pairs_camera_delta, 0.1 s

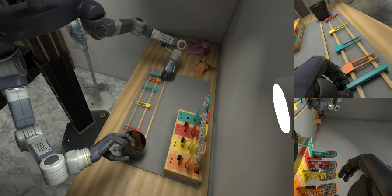R -68 192 612, 86 40 33, 30 -90 30, 34, tips 15 22 124, 23 71 125, 6 71 125, -10 41 66, -21 39 60. L 112 -154 1185, -28 57 77, 30 -71 64, 6, tips 15 -36 125, 21 -57 125, 4 -57 126, -10 -40 66, -22 -39 60. Base. Camera 850, 4 -63 -78

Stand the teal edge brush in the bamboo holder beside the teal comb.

R: position x=+0 y=+0 z=+0 thumb thumb_x=+0 thumb_y=+0 thumb_z=+0 middle middle_x=+0 middle_y=+0 middle_z=+0 ring ring_x=+0 ring_y=+0 ring_z=-1 little little_x=+0 little_y=+0 little_z=+0 | L: position x=+0 y=+0 z=+0 grip=-6 thumb thumb_x=+0 thumb_y=-15 thumb_z=-6 index index_x=+0 index_y=+9 index_z=-4 middle middle_x=+1 middle_y=+6 middle_z=-4 little little_x=+0 little_y=+0 little_z=+0 | base forward=+0 left=+0 turn_left=+0.0
